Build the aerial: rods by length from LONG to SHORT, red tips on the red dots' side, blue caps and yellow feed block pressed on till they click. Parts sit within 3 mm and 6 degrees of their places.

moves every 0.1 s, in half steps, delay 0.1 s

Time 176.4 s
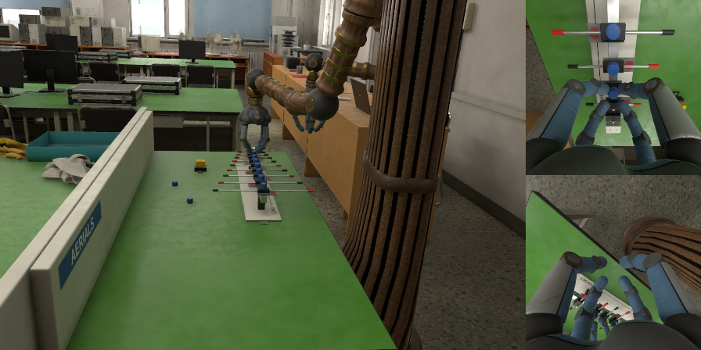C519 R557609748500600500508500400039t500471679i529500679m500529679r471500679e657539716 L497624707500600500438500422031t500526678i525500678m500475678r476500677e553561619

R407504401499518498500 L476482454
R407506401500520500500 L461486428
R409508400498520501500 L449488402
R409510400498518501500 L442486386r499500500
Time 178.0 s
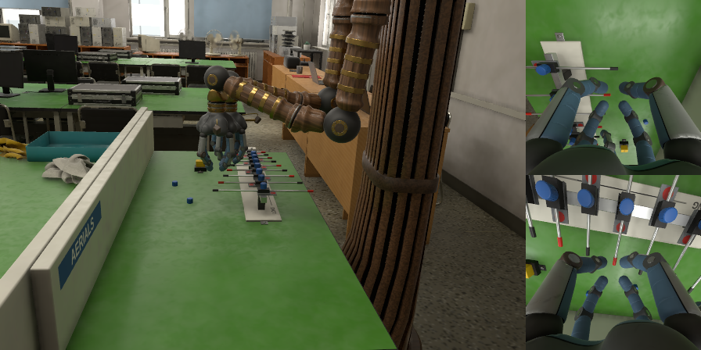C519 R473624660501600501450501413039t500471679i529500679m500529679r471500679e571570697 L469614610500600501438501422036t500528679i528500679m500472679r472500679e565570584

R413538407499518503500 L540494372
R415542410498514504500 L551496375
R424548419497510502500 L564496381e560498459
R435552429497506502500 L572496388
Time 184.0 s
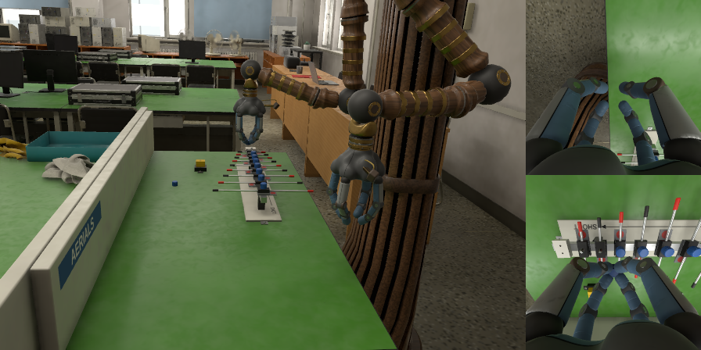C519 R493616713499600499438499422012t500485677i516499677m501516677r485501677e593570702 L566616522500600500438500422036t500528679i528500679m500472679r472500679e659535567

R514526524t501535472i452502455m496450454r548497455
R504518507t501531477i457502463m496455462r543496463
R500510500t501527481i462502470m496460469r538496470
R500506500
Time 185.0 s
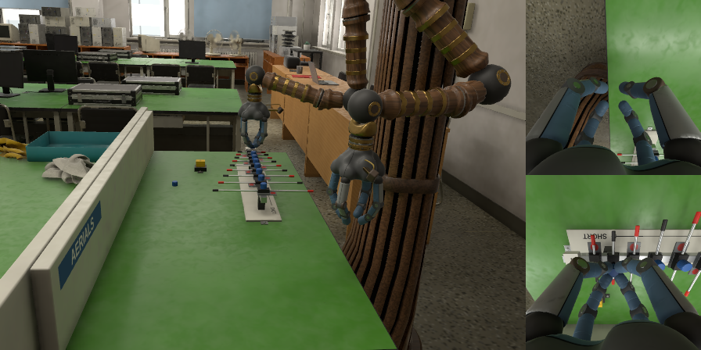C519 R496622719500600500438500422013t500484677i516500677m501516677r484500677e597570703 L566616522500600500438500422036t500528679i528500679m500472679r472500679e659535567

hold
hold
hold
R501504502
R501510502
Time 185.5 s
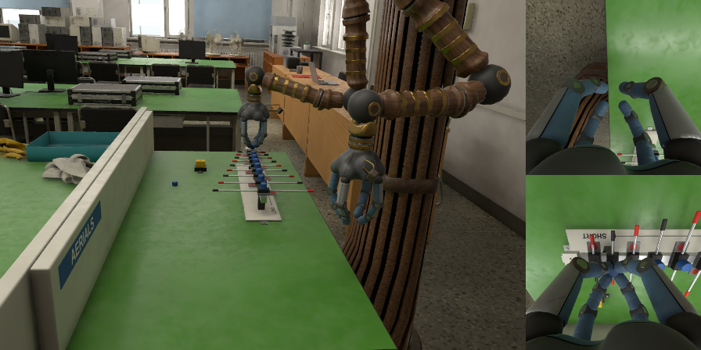C519 R496622719500600500438500422013t500484677i516500677m501516677r484500677e597570703 L566616522500600500438500422036t500528679i528500679m500472679r472500679e659535567

R501512502
R500512500
R500512500
R500510500
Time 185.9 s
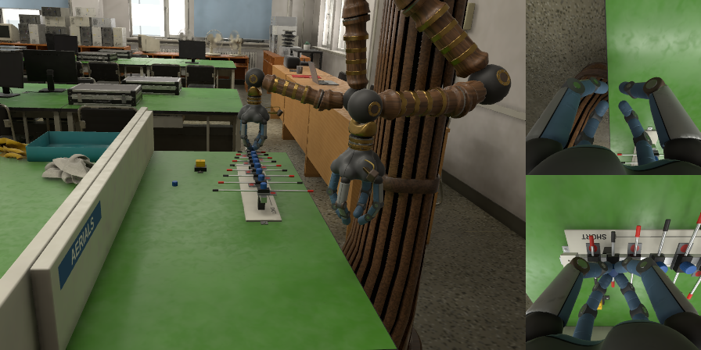C519 R496625719500600500438500422013t500484677i516500677m500516677r484500677e597569703 L566616522500600500438500422036t500528679i528500679m500472679r472500679e659535567

R500508500t501531477i457502464m496456463r543497464
Rt501534473i453502458m497452457r547497458
Rt501537469i450501451m497448450r550497451
Rt501537469i450501452
Rt501530478i459501466m497458465r541497466
R500504500t500511494i484501491m499484491r516499491
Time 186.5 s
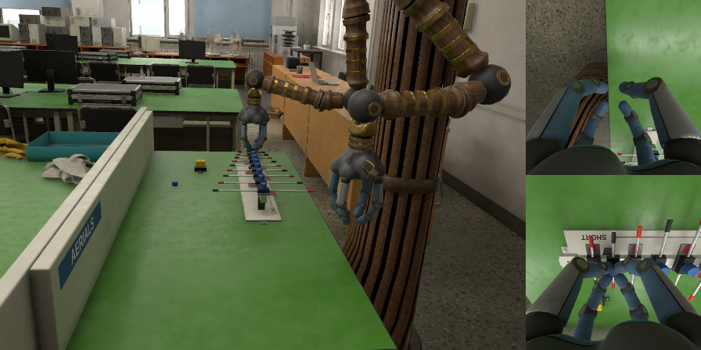C519 R496626719500600500438500422012t500484677i516500676m500516677r484500677e598569703 L566616522500600500438500422036t500528679i528500679m500472679r472500679e659535567

R500506500t500499500i501500500m500501500r500501500
Rt500499500i501500500m500501500r499500500
Rt500499499i501500499m500501499r499500499
Rt500499499i501500499m500501499r499500499
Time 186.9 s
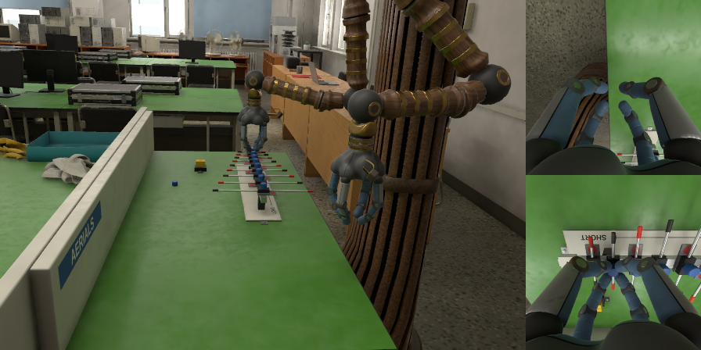C519 R496627719500600500438500422017t500482678i518500678m500518678r482500678e598569703 L566616522500600500438500422036t500528679i528500679m500472679r472500679e659535567

R501498502t500495500i505500500m500506500r494500500
R501486502t500490501i511500501m500510501r489500501
R500474500i509500502
R489464493t500495501r494500501
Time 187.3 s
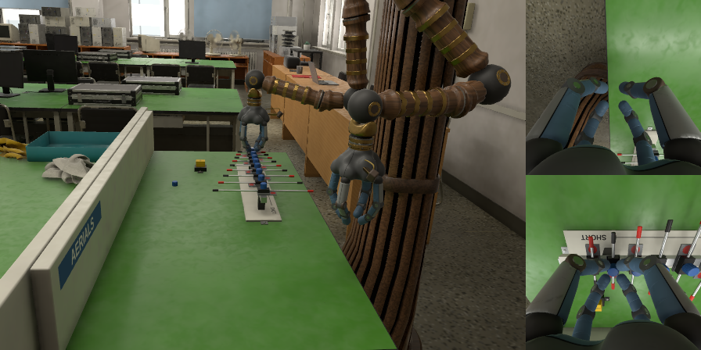C519 R496626719500600500438500422028t500476678i523500677m500524678r476500678e598569703 L566616522500600500438500422036t500528679i528500679m500472679r472500679e659535567

R472460484
R442470466
R414486450
R394502438
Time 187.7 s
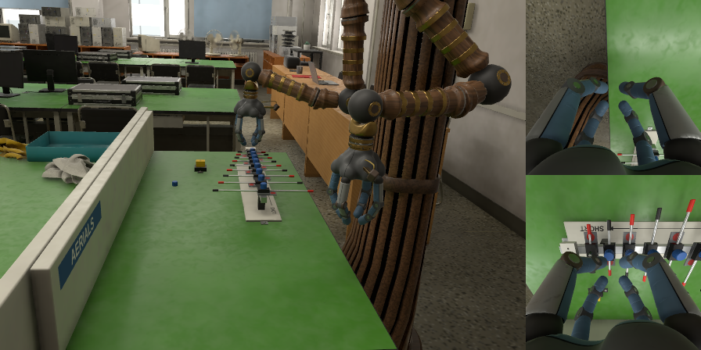C519 R492619716500600500438500422038t500471679i529500679m500529678r471500679e590570702 L566616522500600500438500422036t500528679i528500679m500472679r472500679e659535567

R386514433
R388522432
R391526433
R392532435
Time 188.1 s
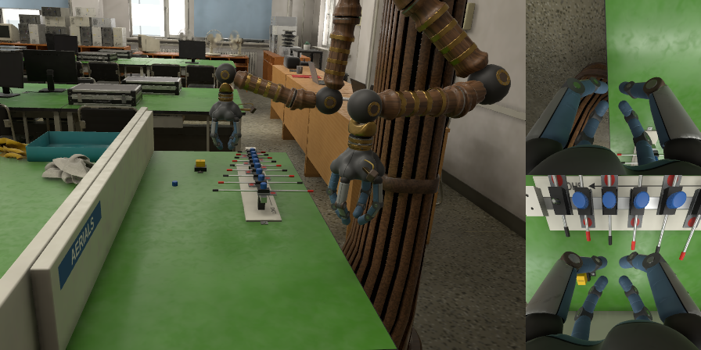C519 R469620703501600500438501422039t500471679i529500679m500529679r471500679e567570700 L566616522500600500438500422036t500528679i528500679m500472679r472500679e659535567

R392536435
R393542437
R397546439
R406550443
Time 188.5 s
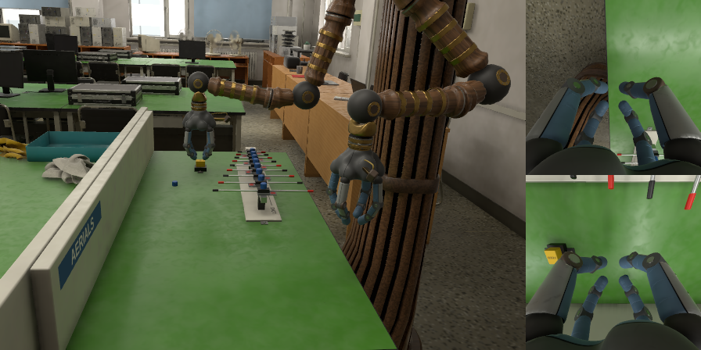C519 R441629686502600500438501422039t500471679i529500679m500529679r471500679e544565696 L566616522500600500438500422036t500528679i528500679m500472679r472500679e659535567

R420552451
R444552465
R465550479
R486540492
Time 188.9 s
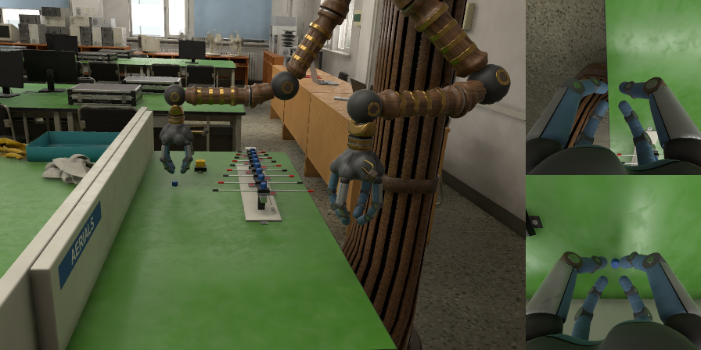C519 R423640676502600501438501422039t500471679i529500679m500529679r471500679e525556691 L565616522500600500438500422036t500528679i528500679m500472679r472500679e659534567

R498526501
R504514502
hold
hold
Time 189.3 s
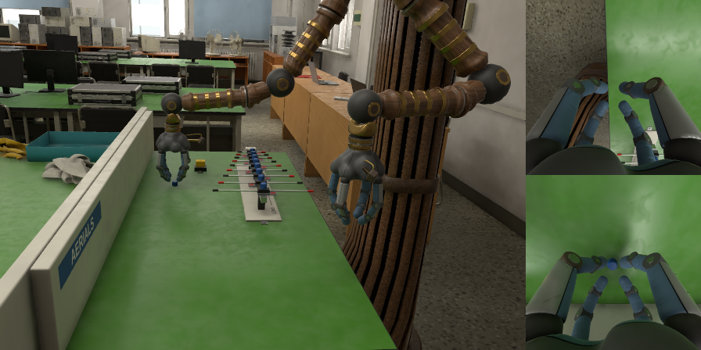C519 R421647674500600500438500422039t500471679i529500679m500529679r471500679e521554691 L566616522500600500438500422036t500528679i528500679m500472679r472500679e659534568

hold
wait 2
R502498503
hold
R502496503
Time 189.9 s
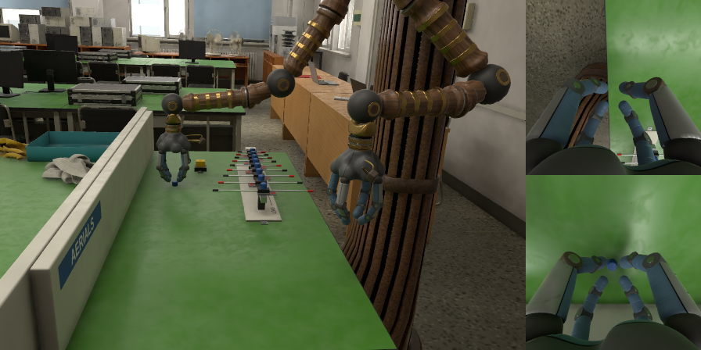C519 R421647674500600500438500422039t500471679i529500679m500529679r471500679e522554691 L566616522500600500438500422036t500528679i528500679m500472679r472500679e659534567

hold
hold
hold
R502516503t500505500i495500500m500495500r505500500
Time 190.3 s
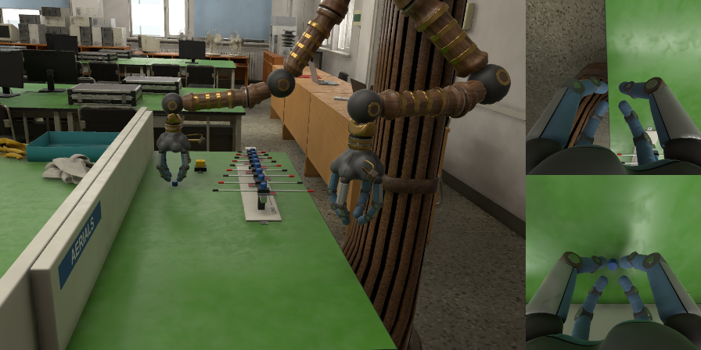C519 R421647674500600500438500422039t500471679i529500679m500529679r471500679e522555691 L566616522500600500438500422036t500528679i528500679m500472679r472500679e659534567

R503530505t500511500i489500500m500490500r511500500
R504526502t500512500i488500500m500488500r512500500
R503512501t500505497i492500496m500492496r508500496
Rt500518489i473500483m500473483r527500483
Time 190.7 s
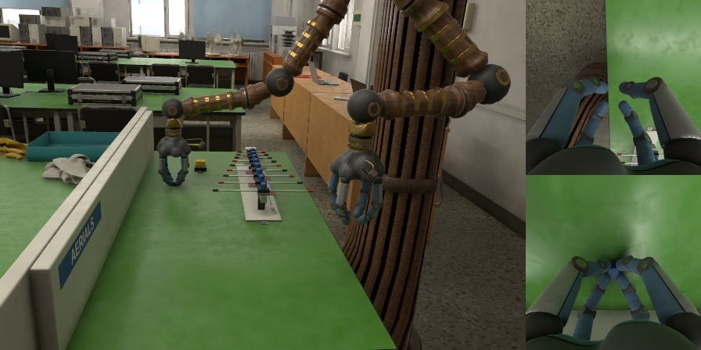C519 R421652675500600500438500422018t500482679i519500679m500519679r481500679e521554691 L566616522500600500438500422036t500528679i528500679m500472679r472500679e659534567

Rt500530479i459500468m500459468r541500468
Rt500537471i450500454m500450455r550500455
R502496503t500537470i450500452m500450453r550500453
R502486503
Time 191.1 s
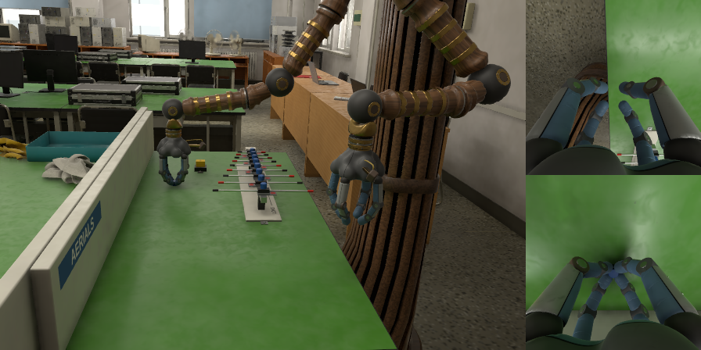C519 R421652675500600500438500422013t500484676i516500676m500516676r484500676e521554691 L566616522500600500438500422036t500528679i528500679m500472679r472500679e659534567

R507472505m500450453
R527454519
R548440537
R574438557
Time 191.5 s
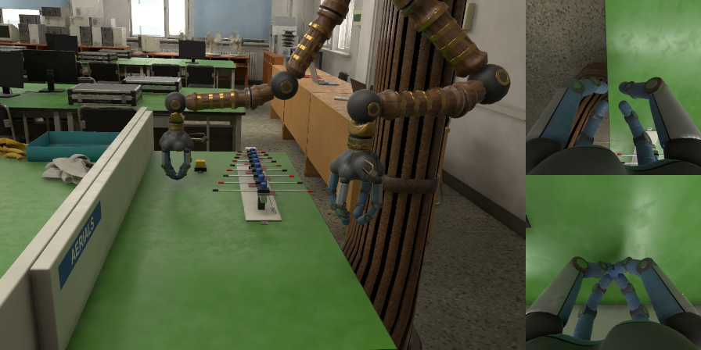C519 R424646676500600500438500422012t500484676i516500676m500516676r484500676e525557692 L565616522500600500438500422036t500528679i528500679m500472679r472500679e659534567

R592440570
R601448576
R603454577
R604460579
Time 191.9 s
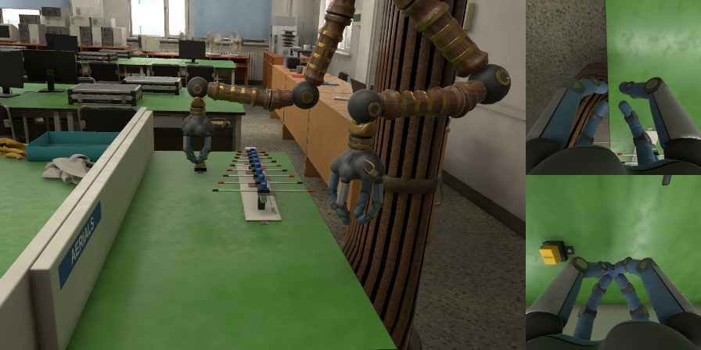C519 R444632692499600500438499422012t500484676i516500676m500516676r484500676e546566698 L566616522500600500438500422036t500528679i528500679m500472679r472500679e659534567

R605462581
R605466581
R607468580
R607472580
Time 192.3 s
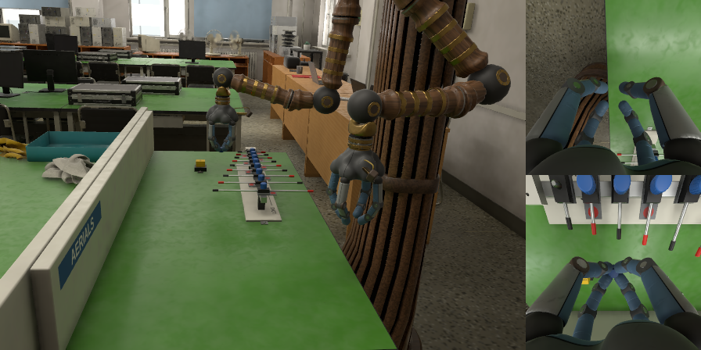C519 R464624707499600500438499422012t500484676i516500676m500516676r484500676e567570701 L566616522500600500438500422036t500528679i528500679m500472679r472500679e659535567

R603476577
R591484571
R577492560
R557502544e547496506
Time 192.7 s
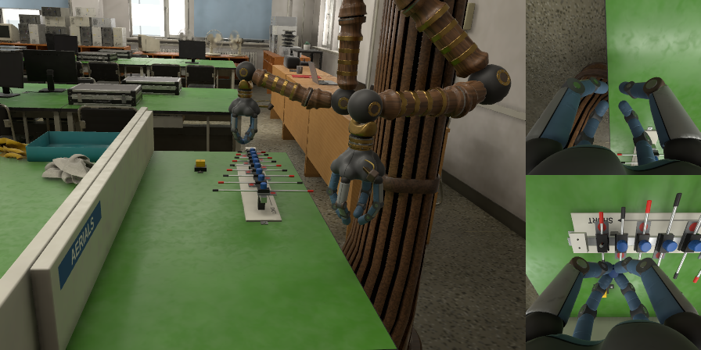C519 R488619724499600500438499422012t500484676i516500676m500516676r484500676e586571702 L566616522500600500438500422036t500528679i528500679m500472679r472500679e659535567

R540510530
R521514516
R506514506
R500512500
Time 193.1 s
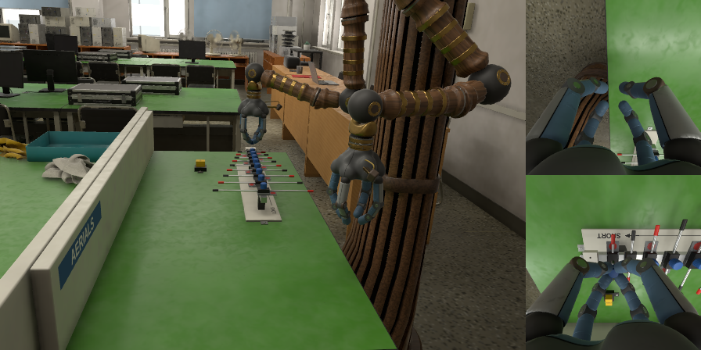C519 R495621729500600500438499422012t500484676i516500676m500516676r484500676e593570703 L566616522500600500438500422036t500528679i528500679m500472679r472500679e659535567

R500506500
R501502502
hold
hold
hold
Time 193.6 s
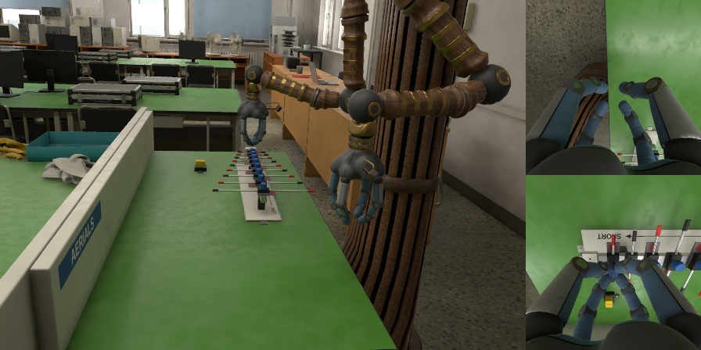C519 R495622730500600500438500422012t500484676i516500676m500516676r484500676e594570703 L566616522500600500438500422036t500528679i528500679m500472679r472500679e659535567

R500500500
hold
R499500498
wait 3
R500506500
R501512502
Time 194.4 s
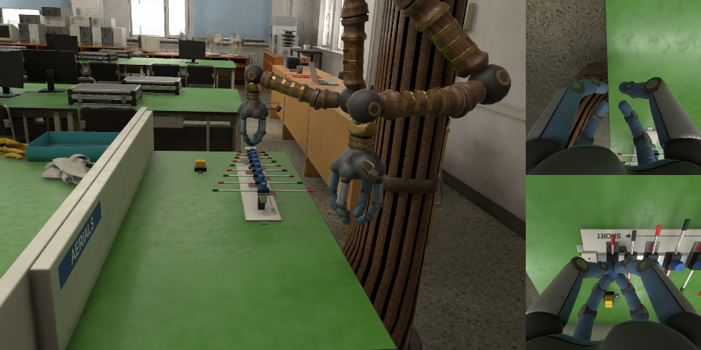C519 R495622729500600500438500422012t500484676i516500676m500516676r484500676e593570703 L566616522500600500438500422036t500528679i528500679m500472679r472500679e659534567

R501514502
R501512502
R500510500
R500510500
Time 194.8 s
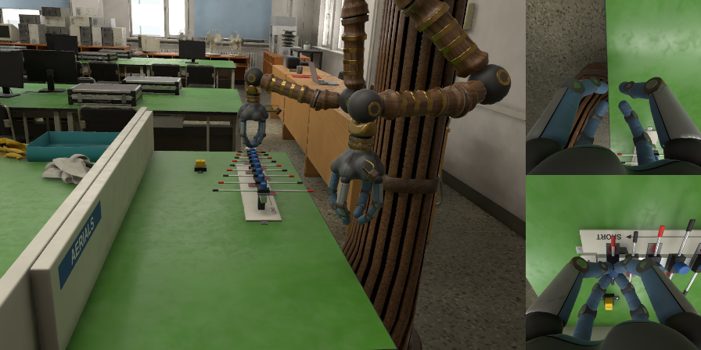C519 R495625729500600500438500422012t500484676i516500676m500516676r484500676e594570703 L566616522500600500438500422036t500528679i528500679m500472679r472500679e659534567

hold
hold
hold
R502502499t500530478i459499467m500459467r540500468
R500506500t500511494i484500491m500484491r515500491
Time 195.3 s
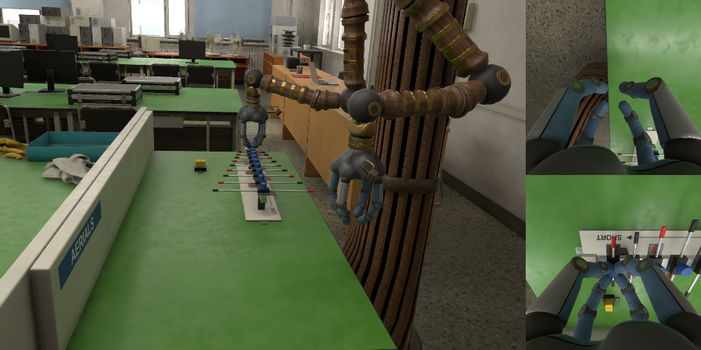C519 R495626730500600500438500422012t500484676i516500676m500516676r484500676e594570703 L566616522500600500438500422036t500528679i528500679m500472679r472500679e659535567

R500504500t500499500i501500500m500500501r500500501
Rt500499500m500501500r499500500
Rt500499499i501500499m500501499r499500499
Rt500499499i501500499m500501499r499500499
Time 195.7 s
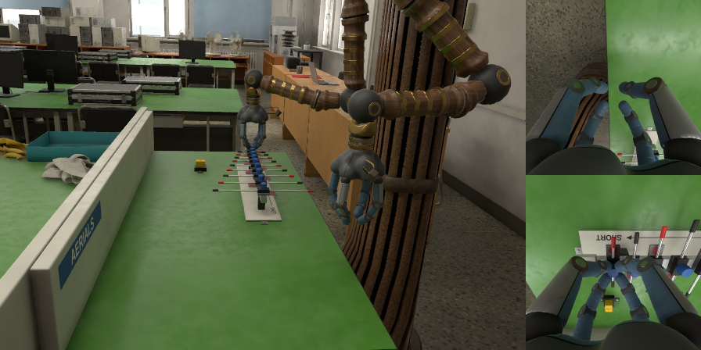C519 R495627730500600500438500422017t500482677i518500677m500518678r482500678e594570703 L566616522500600500438500422036t500528679i528500679m500472679r472500679e659534567

R500492500t500495500i506500500m500506500r495500500
R500482500t500491501i509500501m500509501r492500501
R500476500
R503476501t500496501i504500501m500504501r495500501
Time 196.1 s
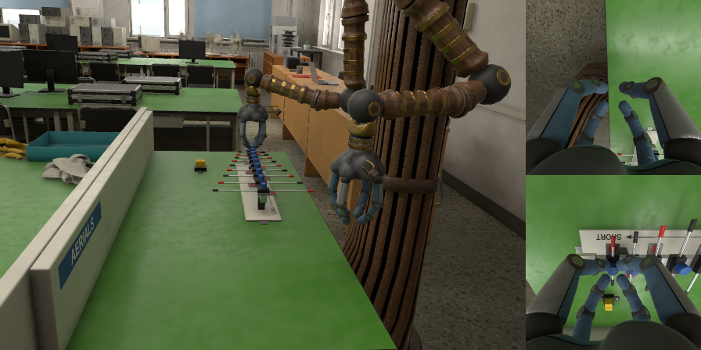C519 R495626729500600500438500422024t500478677i522500677m500522677r479500677e594570703 L566616522500600500438500422036t500528679i528500679m500472679r472500679e659534567

R501486502t500499501i502500501m500502501
R500496500r499500501
hold
hold
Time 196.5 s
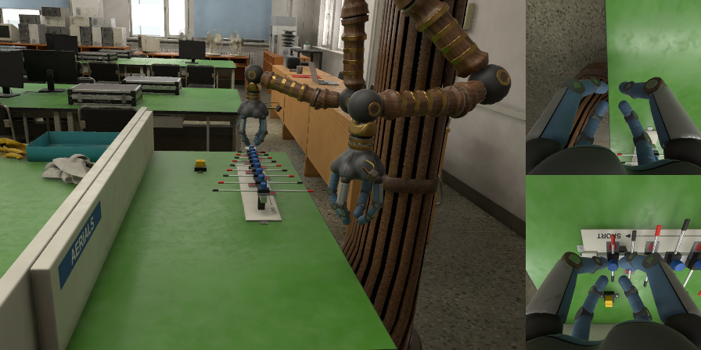C519 R495622729500600500438500422036t500472679i528500678m500528679r472500679e594570703 L566616522500600500438500422036t500528679i528500679m500472679r472500679e659535567

hold
R501502502t500505500i496500500m500496500r505500500
R501504502
Rt500505500i496500500m500495500r505500500
Rt500505500i496500500m500495500r506500500
Rt500505500i496500500m500495500r505500500
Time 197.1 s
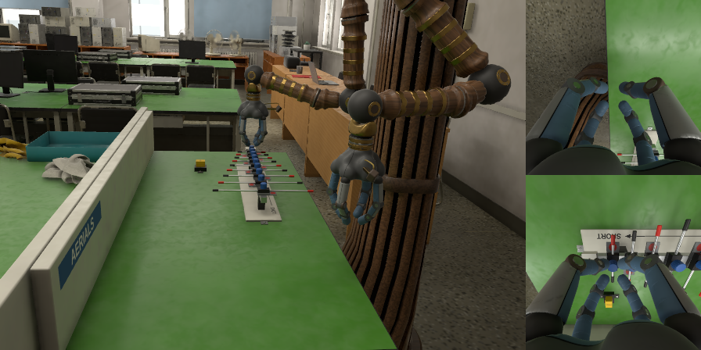C519 R495623729500600500438500422028t500477679i524500678m500524679r476500679e594570703 L566616522500600500438500422036t500528679i528500679m500472679r472500679e659535567

Rt500505500i496500500m500495500r506500500
Rt500505500i495500500m500495500r506500500
Rt500505500i495500500m500495500r506500499
Rt500505500i495500500m500495500r506500499
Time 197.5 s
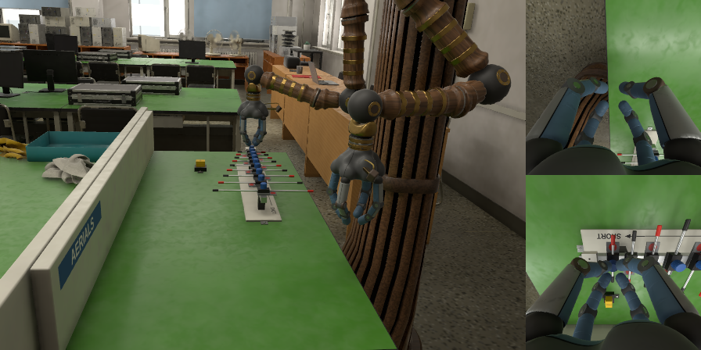C519 R495623729500600500438500422017t500483679i520500679m500519679r482500679e594570703 L566616522500600500438500422036t500528679i528500679m500472679r472500679e659534567

Rt500505500i495500500m500494500r506500500
Rt500505500i495500500m500494500r505500500
R501502502t500506500i495500500m500494500r506500500
R501508502t500506499i494500500m500493499r506500499
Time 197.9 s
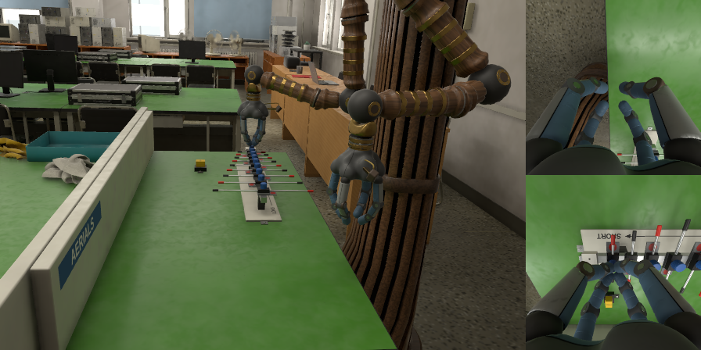C519 R495623729500600500438500422005t500488680i514500679m500513680r488500680e594570703 L566616522500600500438500422036t500528679i528500679m500472679r472500679e659534567

R500516500i493500499
R500520500i495500498m499494497r507499497
R500528500t500512494i486500492m499485491r516499491
R502532499t500518490i477500485m499476485r525500485
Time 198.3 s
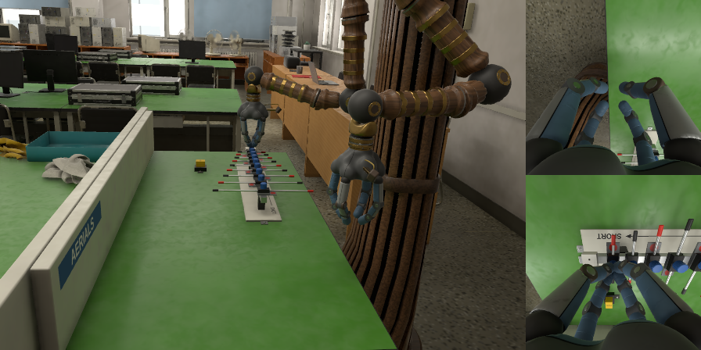C519 R495624730500600500438500422002t500490681i513500681m501511681r489501681e594570703 L566616522500600500438500422036t500528679i528500679m500472679r472500679e659534567

R502538499t500524485i469500478m499467477r534499477
Rt500522485i470500479m499469478r533499477
Rt500524485i469500478m499467477r535499476
hold
hold
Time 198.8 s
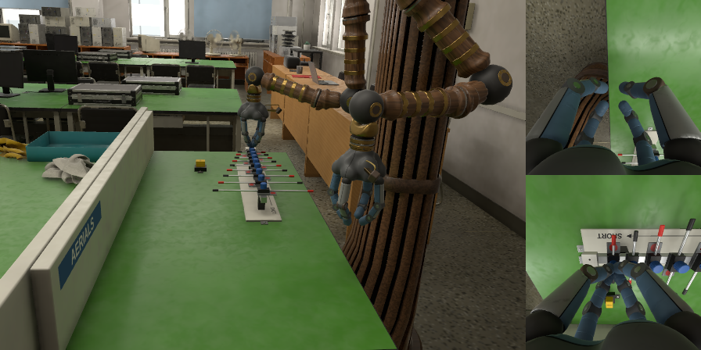C519 R495624730499600501438500422000t500491680i511500680m501510680r490501681e594570703 L566616522500600500438500422036t500528679i528500679m500472679r472500679e659534567

R502518499
R502500499
R501488493
R504480482
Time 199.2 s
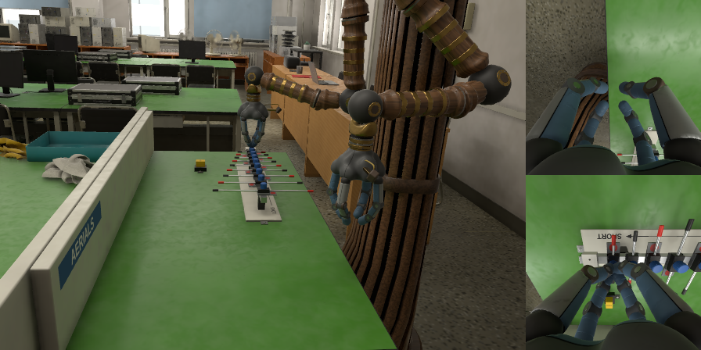C519 R495624730500600500438500422000t500492680i511500680m501510680r490501681e594570703 L566616522500600500438500422036t500528679i528500679m500472679r472500679e659535567

R507482459r534499476
R509496447t500517489i477500485m499475484r526499483
R506506458
R503512477i476500484r527499482
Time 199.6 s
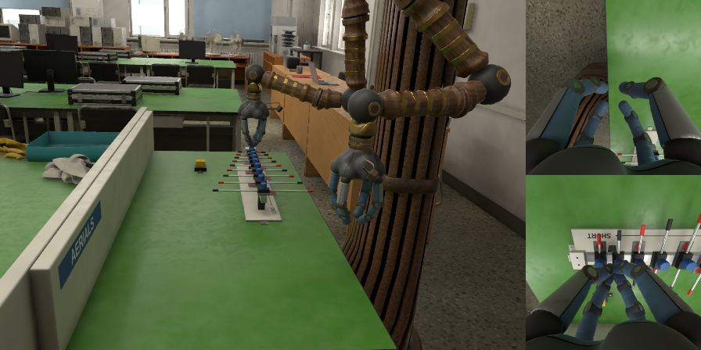C519 R496621721500600500438500422000t500492680i511500680m501510680r490501681e596570702 L566616522500600500438500422036t500528679i528500679m500472679r472500679e659535567

R501518493t500520487i473500482m499472481r529499480
R500520500i473500481m499471480r530499479
R500522500t500519488i475500483m499473482r528499481
R502530499
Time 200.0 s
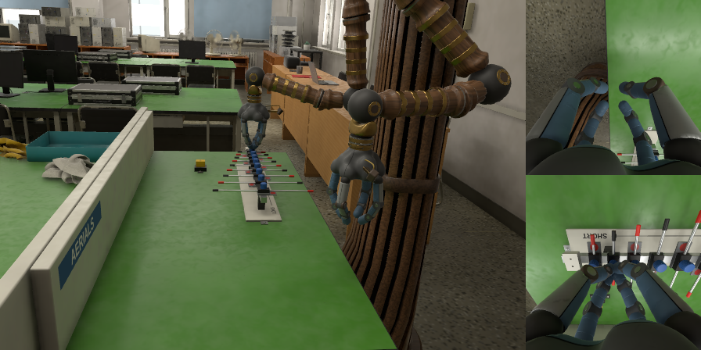C519 R496623719500600500438500422000t500492680i511500680m501510680r490501681e597569702 L566616522500600500438500422036t500528679i528500679m500472679r472500679e659534567

R502536499t500522485i469500478m499468477r533499476
R502542499t500523485m499467477
Rr534499478
hold
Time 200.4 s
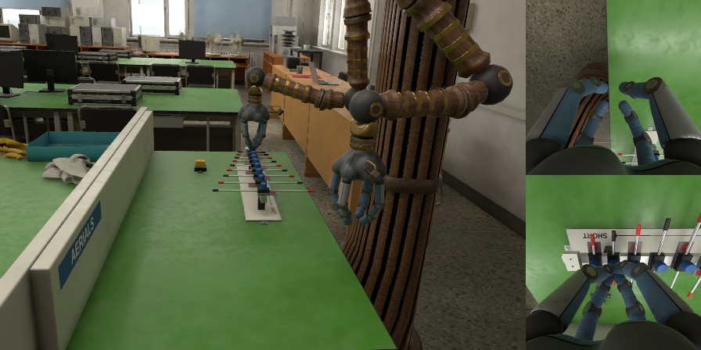C519 R496623719498600502437500422000t500492680i511500680m501510680r491501680e597569702 L567616522500600500438500422036t500528679i528500679m500472679r472500679e659534567

hold
R503542501
R503540501
R503520501
R502500499
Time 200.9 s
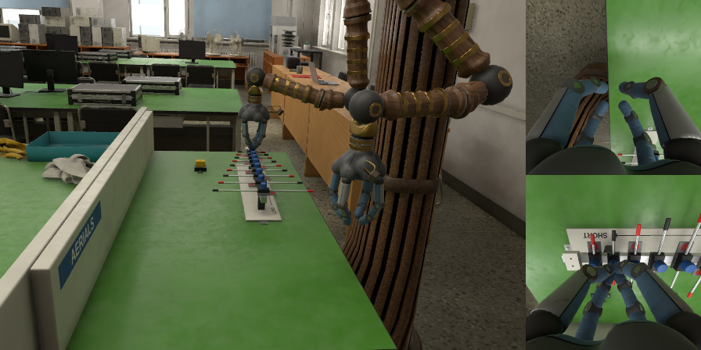C519 R496623719498600502438500422000t500492680i511500680m502509680r491501680e597569702 L566616522500600500438500422036t500528679i528500679m500472679r472500679e658535567

R502488492t500522486i470500479m498469478r532499477
R504482482
R508488461
R510498444
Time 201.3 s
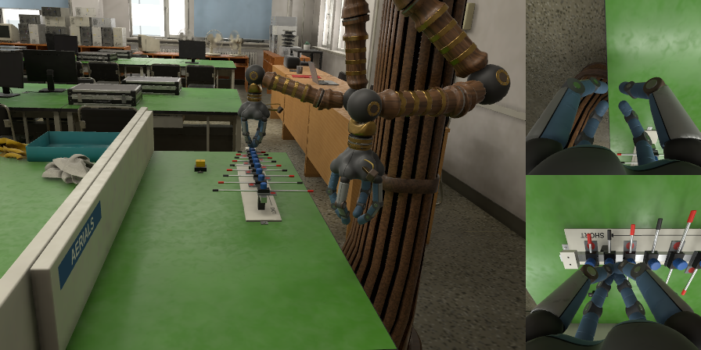C519 R496621716500600500438500422000t500492680i511500680m501510680r491501681e597570702 L566616522500600500438500422036t500528679i528500679m500472679r472500679e659535567

R506506453
R501514474
R500518491t500517489i477500485m499476484r525499483
R500520500t500511494i486501492m500485491r516500490
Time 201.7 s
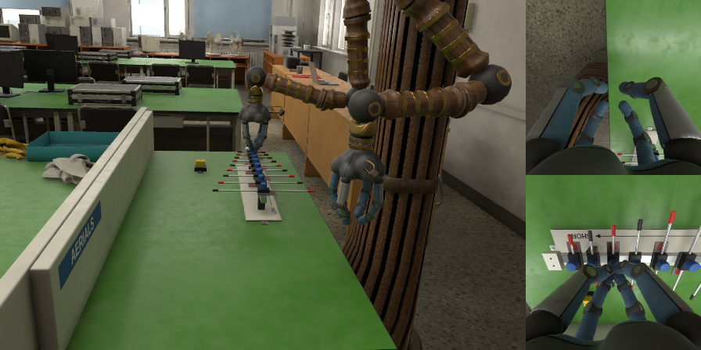C519 R497622707500600500438500422000t500492680i511500680m501510680r491501681e599569702 L566616522500600500438500422036t500528679i528500679m500472679r472500679e659534567

R501524502t500505497i495501497m500493496r507500496
R503530501t500508495i489501494m500488493r512500493
R502536499t500516490i478500486m499476485r523499485
R502542499t500523485i468500477m499467476r533499477
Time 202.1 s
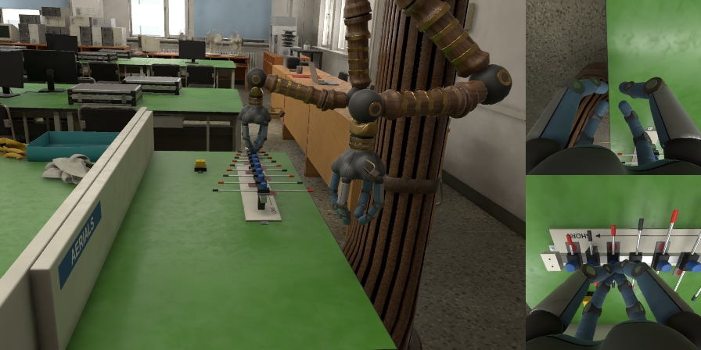C519 R497623707499600501438500422000t500492680i512500680m502511681r490501680e600569702 L566616522500600500438500422036t500528679i528500679m500472679r472500679e659534567

hold
Rt500524485m498467476r534498478
Rm498467477
R502542499
R502538499
R503520501i468500478
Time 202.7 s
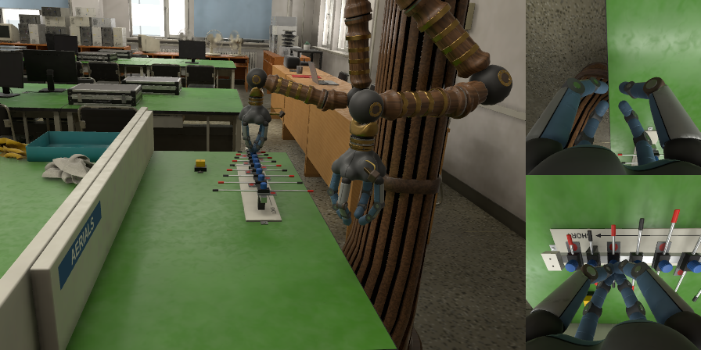C519 R497623708499600502437500422000t500492680i512500679m502510680r491502680e600569702 L566616522500600500438500422036t500528679i528500679m500472679r472500679e658535567

R502500499t500521487i472500481m498470480r530498481
R502490496t500520487i473500482m498471480r529498480
R502484492t500521487i471500481m498470480r530498479
R506484474t500522486i470500480m498469478r531498477
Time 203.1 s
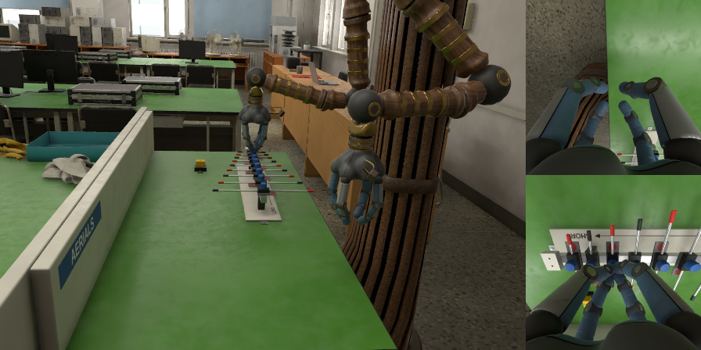C519 R497623707500600501438500422000t500492680i512500679m502510680r491502681e600569702 L566616522500600500438500422036t500528679i528500679m500472679r472500679e659535567

R507490455i469500479m498468478r532498477
R506500450i470500479
R506508458
R503512473t500519488i474501483m499472481r528499481
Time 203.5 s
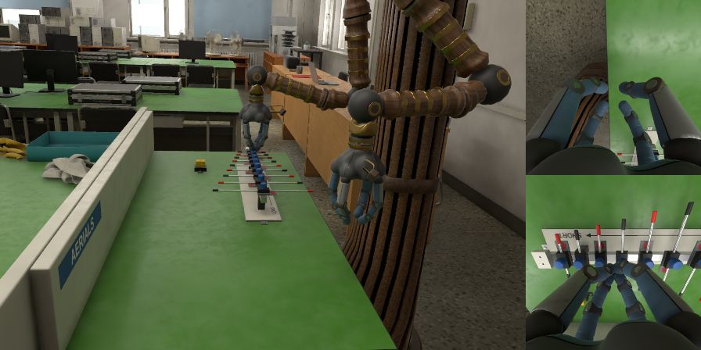C519 R498620700500600500438500422000t500492680i511500680m502510680r491502680e600569702 L566616522500600500438500422036t500528679i528500679m500472679r472500679e659535567

R501514486t500513492i482501489m499481488r520499488
R502516496t500507496i491500495m500489494r511500494
R501518502t500504497i495500497m500493496r507500496
R501522502i494500496
